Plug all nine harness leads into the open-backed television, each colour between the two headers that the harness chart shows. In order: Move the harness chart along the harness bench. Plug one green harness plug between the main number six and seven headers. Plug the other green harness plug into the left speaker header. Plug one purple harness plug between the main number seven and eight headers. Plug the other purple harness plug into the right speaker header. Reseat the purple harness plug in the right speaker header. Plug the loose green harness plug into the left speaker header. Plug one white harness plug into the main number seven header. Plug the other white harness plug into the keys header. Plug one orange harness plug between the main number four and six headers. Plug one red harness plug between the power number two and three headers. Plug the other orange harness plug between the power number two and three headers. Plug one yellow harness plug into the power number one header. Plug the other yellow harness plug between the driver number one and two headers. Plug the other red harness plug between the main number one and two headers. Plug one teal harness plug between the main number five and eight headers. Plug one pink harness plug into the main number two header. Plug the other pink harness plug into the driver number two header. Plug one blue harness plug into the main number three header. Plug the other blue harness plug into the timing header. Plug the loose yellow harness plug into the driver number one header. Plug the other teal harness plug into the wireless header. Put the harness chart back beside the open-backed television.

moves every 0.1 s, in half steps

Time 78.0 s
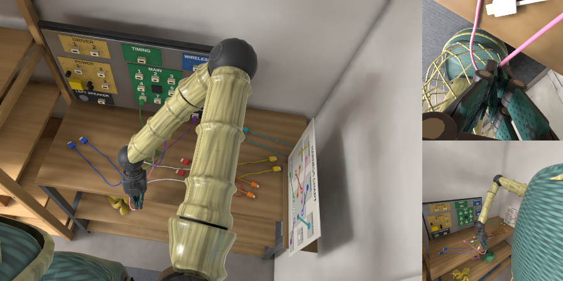C558 R455784354503596471599500510003e524633386

R494500432e472488503
R492502432e468490504
R492500432e468492504
R494500432e468496504
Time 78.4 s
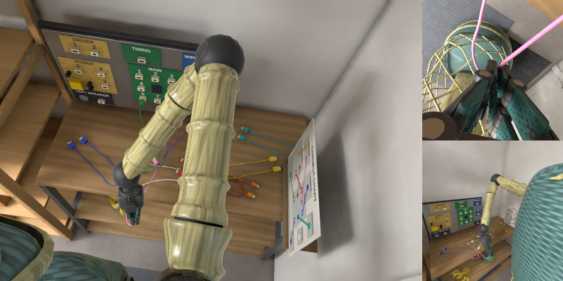C558 R454784339503596471599500510003e516632387

R495500435e472500503
R494502458
hold
R499502494
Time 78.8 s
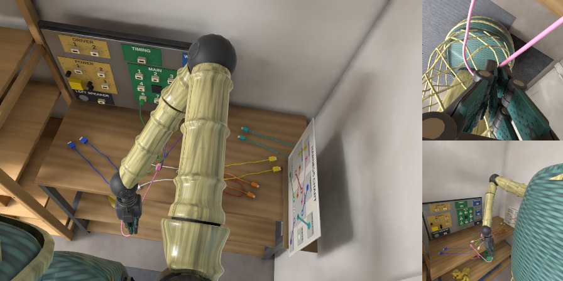C558 R454783331503596471600500510003e511633388

hold
R499502496499498504500
R501506498502498524500
R505508497506500544500e622520485
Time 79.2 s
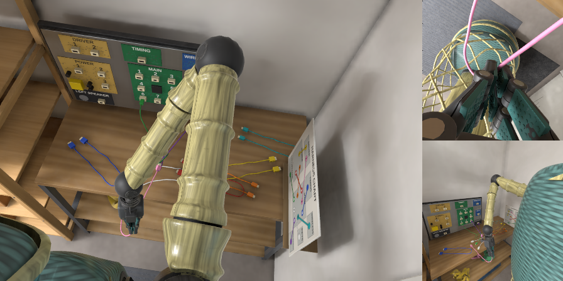C558 R454784331493596472599511511003e517634387

R511506495506500552500e650532475
R511504495506500552500e658542464
R505504495504500536500e616538468
R499502496502500516500e556516483
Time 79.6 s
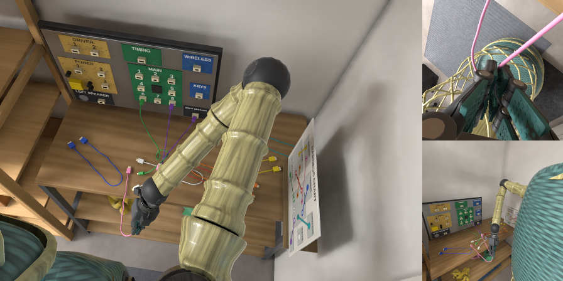C558 R456784331464590475591539511003e545642382

Re513498495
Re500496498
R500504498e500492500
Re498496499
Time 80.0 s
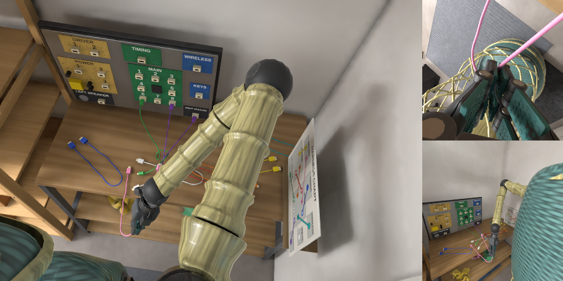C558 R455784331464590475591540511003e547643381

Re498490500
Re496490501
R500502508e488482501
R503502522e480466503
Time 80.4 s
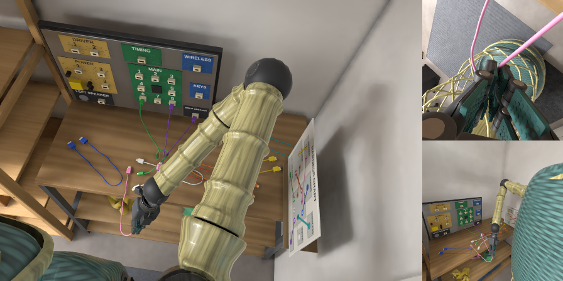C558 R456784332464590475591540511003e547642381

R510502541e460442505
R514502558e438424507
R516506566e424424508
R519514563e422436508
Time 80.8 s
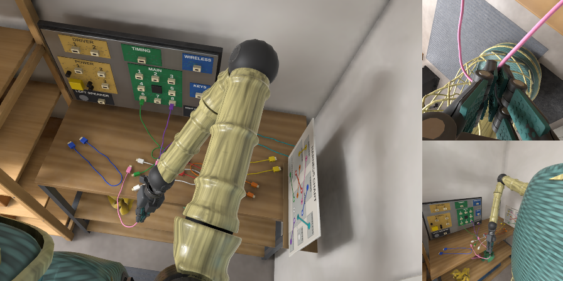C558 R458784342463590475591540511003e535631383

R519516553502500500500e432454506
R516516539e449472502
R509512522e473486500
R504506507
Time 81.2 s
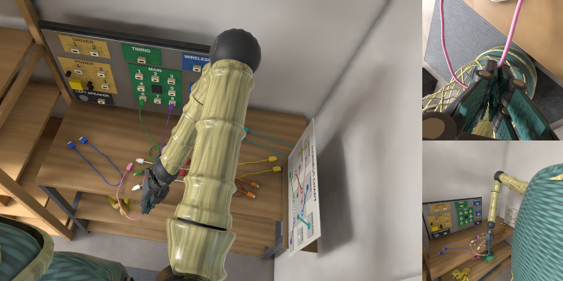C558 R462787351463590475591540511003e524625384

hold
hold
hold
hold
